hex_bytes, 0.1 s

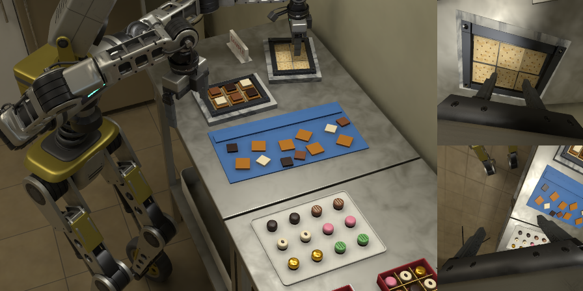R -116 1014 1197, 0 100 0, 59 0 81, 110. L 201 1272 1796, 0 100 -1, -4 1 100, 54. Base. Camera 1329, -3 69 72, 100 4 0

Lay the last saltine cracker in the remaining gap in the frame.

8008008008008008000008AB8957FB80080080082D800800800
